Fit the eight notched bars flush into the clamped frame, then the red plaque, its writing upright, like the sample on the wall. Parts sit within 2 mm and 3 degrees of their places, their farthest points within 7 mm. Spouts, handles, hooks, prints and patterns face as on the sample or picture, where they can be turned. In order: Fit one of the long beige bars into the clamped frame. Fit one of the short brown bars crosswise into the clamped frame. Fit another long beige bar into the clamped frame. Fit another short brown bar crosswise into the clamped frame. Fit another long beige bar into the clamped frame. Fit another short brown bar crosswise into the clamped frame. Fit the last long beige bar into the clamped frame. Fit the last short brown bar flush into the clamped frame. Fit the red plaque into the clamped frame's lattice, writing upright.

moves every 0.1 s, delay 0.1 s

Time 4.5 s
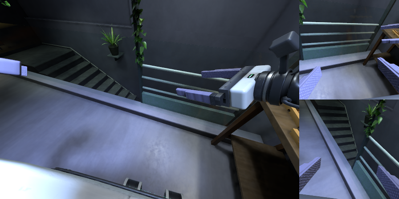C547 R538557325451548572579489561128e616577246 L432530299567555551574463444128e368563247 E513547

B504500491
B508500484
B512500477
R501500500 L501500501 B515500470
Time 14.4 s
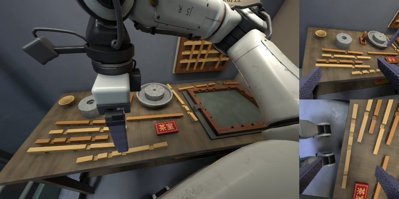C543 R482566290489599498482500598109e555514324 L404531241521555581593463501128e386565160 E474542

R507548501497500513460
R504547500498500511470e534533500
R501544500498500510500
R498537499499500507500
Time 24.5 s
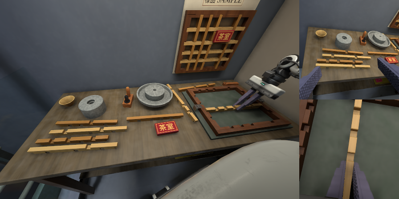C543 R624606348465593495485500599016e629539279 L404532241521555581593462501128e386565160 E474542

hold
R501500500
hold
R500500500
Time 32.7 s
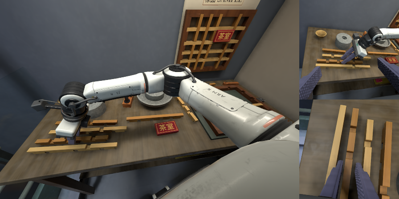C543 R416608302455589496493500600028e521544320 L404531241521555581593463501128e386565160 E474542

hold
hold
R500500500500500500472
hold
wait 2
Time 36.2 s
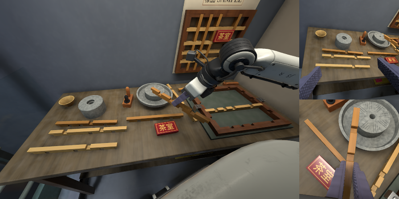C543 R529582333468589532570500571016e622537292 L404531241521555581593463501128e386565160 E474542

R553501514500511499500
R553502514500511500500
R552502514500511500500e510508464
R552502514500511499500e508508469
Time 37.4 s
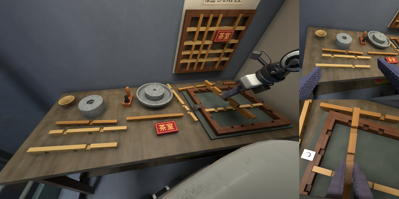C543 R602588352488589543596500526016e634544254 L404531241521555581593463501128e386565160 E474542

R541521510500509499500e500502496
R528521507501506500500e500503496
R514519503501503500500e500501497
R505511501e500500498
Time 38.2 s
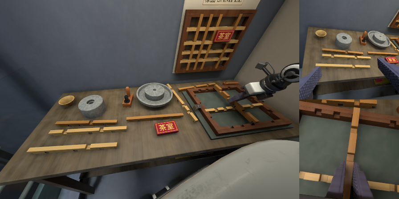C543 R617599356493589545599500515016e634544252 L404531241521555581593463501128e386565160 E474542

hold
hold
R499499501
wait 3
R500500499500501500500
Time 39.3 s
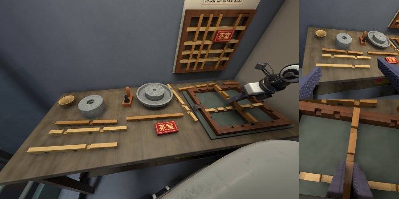C543 R617600356494589545599500514016e634544252 L404531241521555581593463501128e386565160 E474542

R501507500
R501508499
R501509499
R501510499
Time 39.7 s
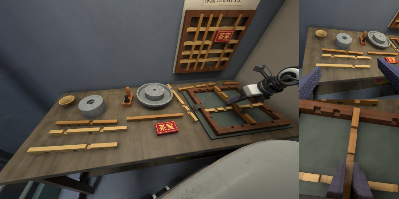C543 R617602356493589545599500514016e634544252 L404531241521555581593462501128e386565160 E474542

R501511499
R501512499
R501512499
R501513499e500503499
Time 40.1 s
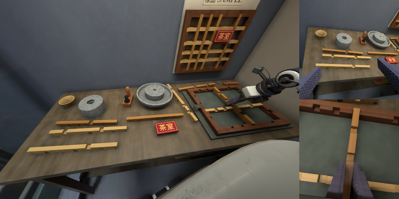C543 R617604356494589545599500514016e634544252 L404531241521555581593462501128e386565160 E474542

R501516499e500503499
R501516499e500502500
Re500500500
hold
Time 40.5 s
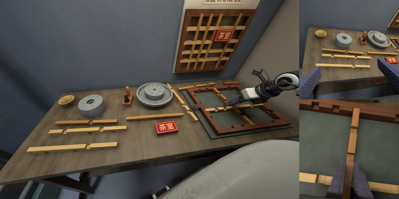C543 R617606356493589546599501514016e634544251 L404531241521555581593463501128e385564160 E474542

R500506499
hold
R500503499
R500500499498501499517
hold
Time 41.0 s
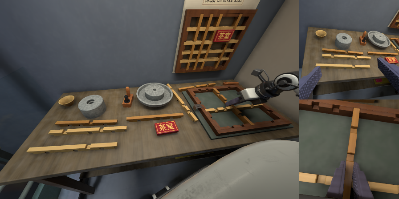C543 R617607356493589546599501514016e634544251 L404531241521555581593463501128e386565160 E474542

hold
hold
hold
hold
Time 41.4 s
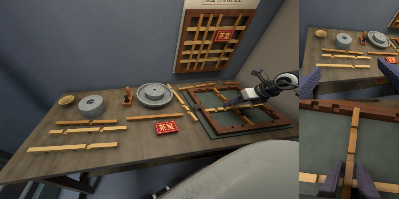C543 R617607356494589545599500514033e634544251 L404531241521555581593463501128e386564160 E474542

R500497500
R499486500
R494475501500499500500
R481469503500498500500e499500511
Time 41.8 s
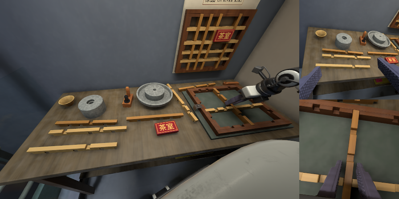C543 R617602356494589545599500514033e634544252 L404531241521555581593463501128e386564160 E474542

R466469506499498500495e499500519
R455476508499497500500
R450484508499496500500
R448489509499496500500
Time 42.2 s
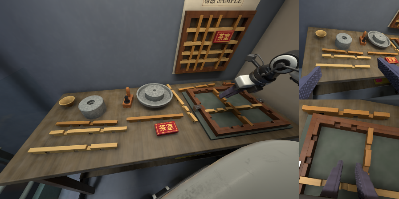C543 R601592358492590543598500518028e634544259 L404532241521555581593463501128e386566160 E474542

R446494509499496500500
R446499510499496500500
R446501510499496500500
R447504511499496500500
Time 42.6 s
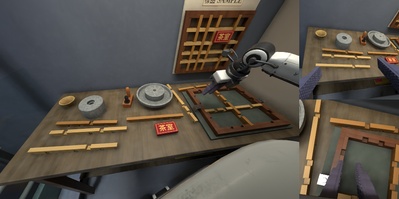C543 R577590362490591541597500523028e631540274 L404532241521555581593463501128e386566160 E474542

R448508512500497500500
R450513513500497500500
R454516513499496500500
R465519513
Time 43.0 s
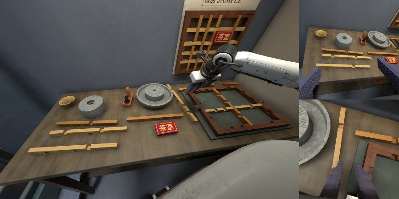C543 R554594368489591540596499528028e622538292 L404532241521555581593463501128e386566160 E474542

R478519511
R490512506
R497504502
hold
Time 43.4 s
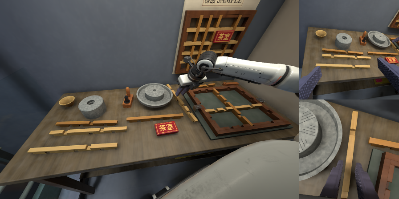C543 R546600371488591539596499530028e615539302 L404532241521555581593463501128e386566160 E474542

hold
R501500500500499500500
hold
R499506503
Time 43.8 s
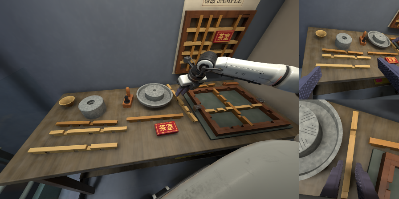C543 R546600371488591539595500530028e616539302 L404532241521555581593463501128e386566160 E474542

R498517508
R498524510
R498523510
R498516507
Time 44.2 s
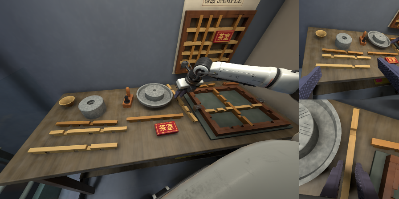C543 R545608375488591539595500531028e614540303 L404532241521555581593463501128e386566160 E474542

R499507503501499500500
hold
hold
R500500500500500500472
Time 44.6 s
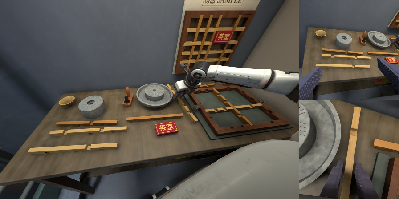C543 R545611376488591539595499531028e613541304 L404532241521555581593463501128e386566160 E474542

hold
hold
hold
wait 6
R500487500
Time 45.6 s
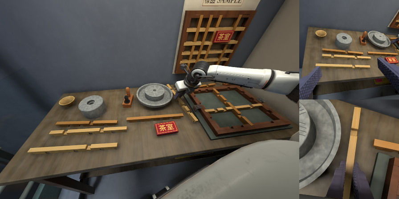C543 R545611376488591539595499531016e613541304 L404532241521555581593463501128e386566160 E474542

R503473498500502500500
R512465489500507500500
R523466479499512500500
R530472474500516500500
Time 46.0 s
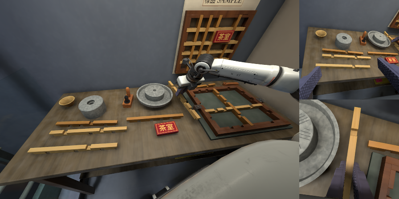C543 R547601374489591540596499527016e615540302 L404532241521555581593463501128e386566160 E474542

R533479474500518500500
R534485476499519500500
R533489478499519500500
R533492481500519500500
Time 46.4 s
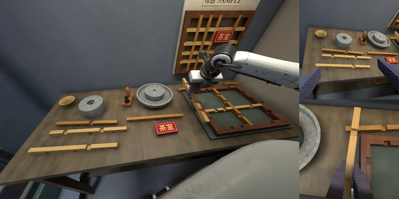C543 R561591363499591541600500501016e622538292 L404532241521555581593463501128e386566160 E474542

R533493485500519500500e509503484
R532495488499519499500e506504488
R531496490499519499500e506503490
R531496493500519500500e505501491
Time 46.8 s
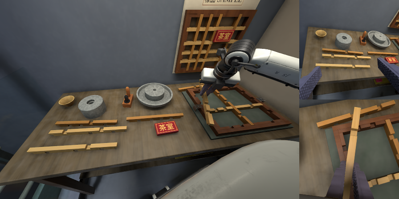C543 R575587356511591540596500472016e627538284 L404531241521555581593463501128e386565160 E474542

R531498496500519500500e504501493
R530499499500519500500e501501497
R529499502500519499500e500500500
R528500505500519499500e499500503
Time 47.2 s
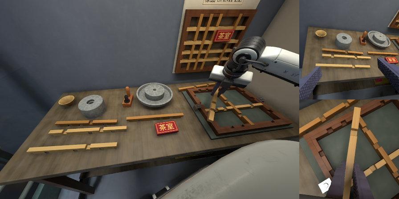C543 R589586354522591535584500446016e628539281 L404531241521555581593463501128e386564160 E474542

R527502508500519500500
R527503511500518500500
R527503514500518499500
R527504517500519499500
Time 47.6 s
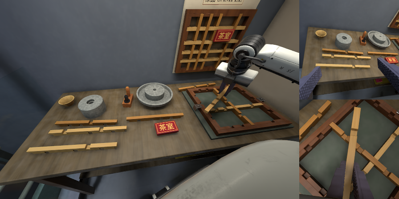C543 R601587357531591526565500424016e628539283 L404531241521555581593463501128e386564160 E474542

R526505520501519500500
R525507523501518500500
R524510526501518499500e487497523
R522513528501518499500e483496526
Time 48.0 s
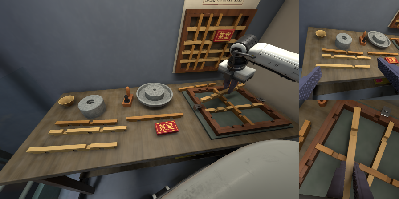C543 R611589365537591517543500410016e624538290 L404531241521555581593463501128e386564160 E474542

R520516528501516500500e482497526 Le501500500
R515519522501511500500e484501520
R509517514501506499500e489502513
R504510506501503499500
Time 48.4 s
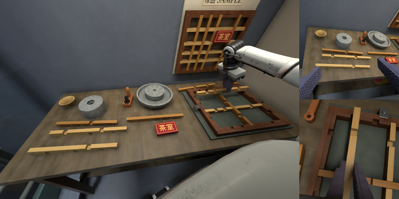C543 R621596376540591507518499402016e616539301 L404532241521555581593463501128e386566160 E474542

R500503502
hold
R500500500
R500501500
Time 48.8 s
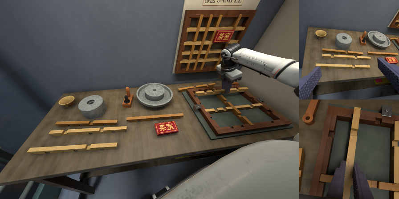C543 R622600379541591506514500401016e615539302 L404532241521555581593463501128e386565160 E474542

R500504500500499501500
R500508500
R500509500
R499507500
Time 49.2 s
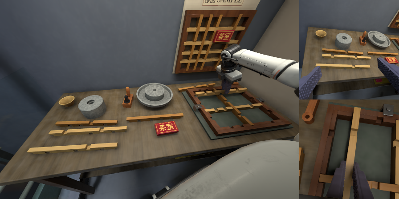C543 R623602379541591507515500401016e615539302 L404532241521555581593463501128e386565160 E474542

R499507500
R500509500499499500500
R500508500
R500509500
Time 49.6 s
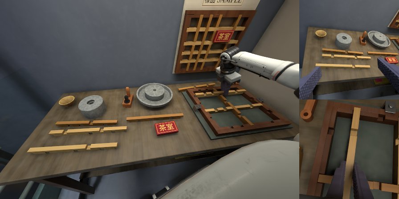C543 R622604379540592507515501401016e615539302 L404532241521555581593463501128e386565160 E474542

R500512500
R500513500
R500513500
R500513500
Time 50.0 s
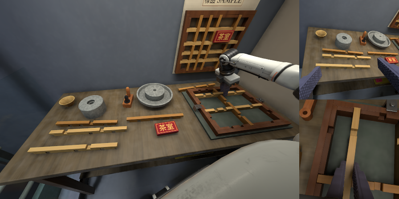C543 R623606379540591507515501401016e615540302 L404532241521555581593462501128e386565160 E474542

hold
R500508500
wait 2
R500504500
R500501500499500501517
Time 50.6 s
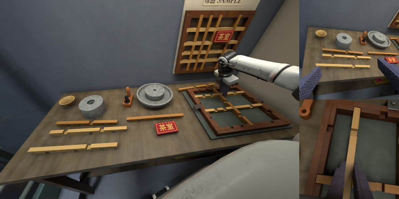C542 R623607379541591507515501401016e615540303 L404532241521555581593462501128e386565160 E474542

R500500500
hold
hold
hold
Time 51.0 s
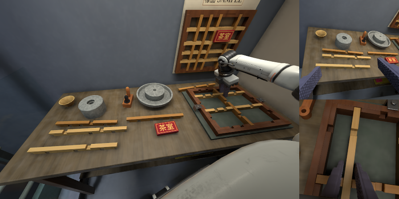C543 R622607379541591506515500401033e615540302 L404532241521555581593463501128e386565160 E474542

hold
R500498500
R499487500
R497475502501499501500
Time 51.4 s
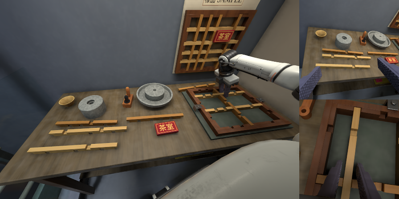C543 R622606379541591506515500401033e615540302 L404532241521555581593463501128e386565160 E474542

R489467507502499504500
R479465513503498508494
R469473519504497512500
R463483523505496515500
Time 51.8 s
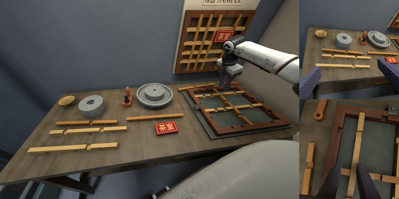C543 R616592383532594511517505402031e614538303 L404532241521555581593463501128e386565160 E474542

R461494526505495516500
R461502527506495516500
R462512526506495515500e491500508
R466520525505495514500
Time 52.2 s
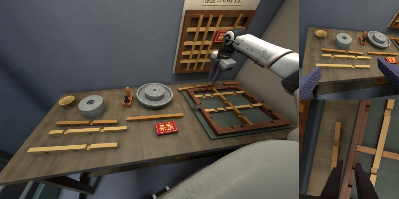C543 R599591394508598519522517404027e609537308 L404532241521555581593463501128e386565160 E474542

R475523520503496510500
R486523513502498505500
R495514506
hold
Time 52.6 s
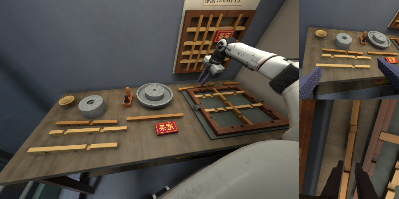C543 R589600401495597523524524406027e605539312 L404532241521555581593463501128e386565160 E474542

hold
hold
R500500500
R500506501
R499518504
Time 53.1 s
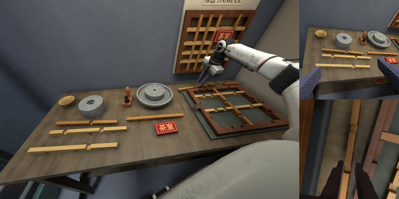C543 R589600402495597524524524406027e605539312 L404532241521555581593463501128e386565160 E474542

R499524506
R499523506
R499516504500500500473
R499509502
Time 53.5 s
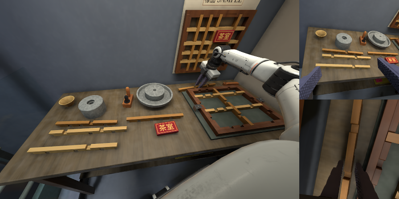C543 R589609404495597523524524406027e603542313 L404532241521555581593463501128e386565160 E474542

hold
hold
hold
hold
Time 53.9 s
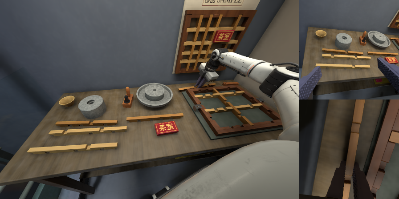C543 R588611404495597523524524406016e602543314 L404532241521555581593463501128e386565160 E474542

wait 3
R501501500
hold
hold
R501488500500499500500
R501474498500498500500
R500466492500493500500
R500467484499487500500
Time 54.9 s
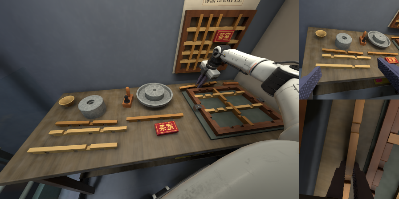C543 R589606404494597523525524406016e602541313 L404532241521555581593463501128e386565160 E474542

R500474481499483500500
R501482480499481500500
R501487479498481500500
R501489480498482500500
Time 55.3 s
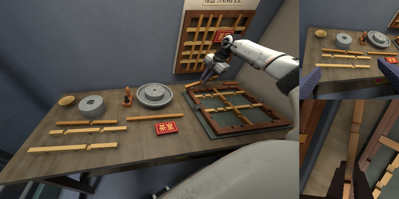C543 R589594396490597521547523415016e609538309 L404532241521555581593463501128e386565160 E474542

R500490481499482500500
R500492481499481499500
R501493481499481499500
R501494482499482500500
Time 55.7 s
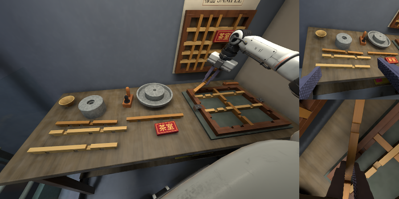C543 R590590388485598515570521431016e613537304 L404532241521555581593463501128e386565160 E474542

R502495482499482500500
R501495482499482499500
R501495483499482499500
R501496484499481499500
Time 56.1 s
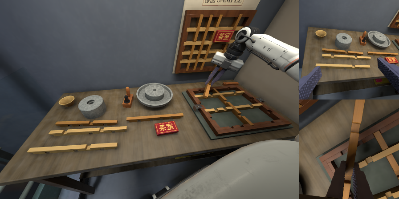C543 R590588379483598510586520453016e616537301 L404532241521555581593463501128e386565160 E474542

R502496484499482499500
R501496484500482499500
R501497485500482499500
R501498485499482499500
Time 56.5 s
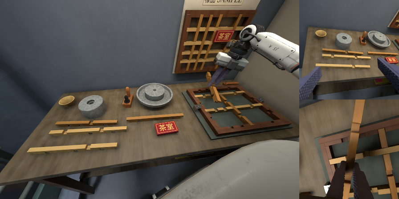C543 R591586372482598504596518479016e618537298 L404532241521555581593463501128e386565160 E474542

R501498486499481499500
R501498486500481499500
R501498486500482499500
R502498486500482499500
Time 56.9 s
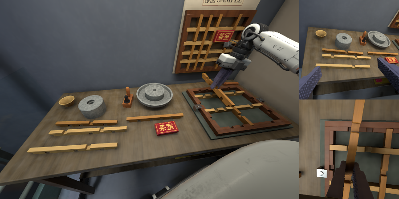C543 R591585367484599499599516504016e620537296 L404532241521555581593463501128e386565160 E474542

R501498488500482499500
R501499489499482499500
R502499489499482499500
R502499489500481500500
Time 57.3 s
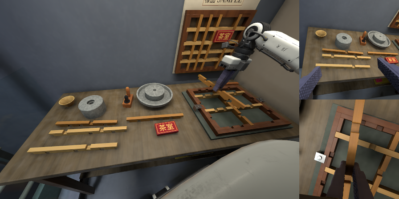C543 R592584360486599495593515535016e621538294 L404532241521555581593463501128e386565160 E474542

R501499489501481500500
R501499490501482499500
R501499491500482499500
R501500491500482499500
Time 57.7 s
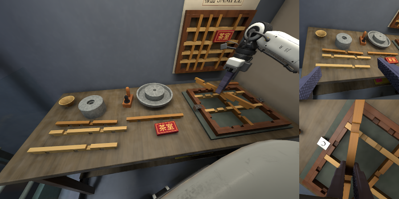C543 R592584356489599492579513560016e622538292 L404532241521555581593463501128e386565160 E474542

R501500491501482499500
R501500492501482500500
R501500493500482500500
R501500493500482500500
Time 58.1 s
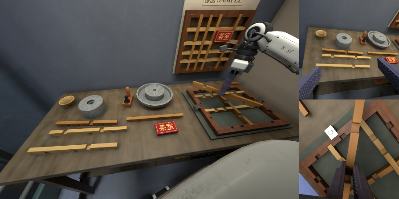C543 R593584352493599491559512580016e623538291 L404532241521555581593463501128e386565160 E474542

R501501493501481499500
R500501493501481499500
R500500494501482500500
R501500495501482500500
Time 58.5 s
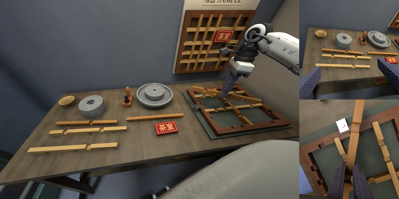C543 R593584349497599490534510593016e624538289 L404532241521555581593463501128e386565160 E474542

R501501496501482500500
R500501496500482500500
R500502497500482500500
R500502497501482500500
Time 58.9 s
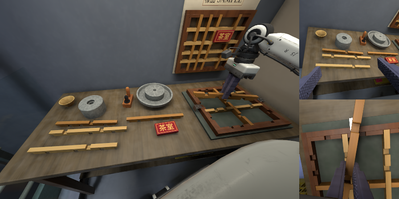C543 R593585347499600491507509599016e625538288 L404532241521555581593463501128e386565160 E474542

R500502497501482500500
R500501497501481500500
R500501498501481500500
R500502499501482501500
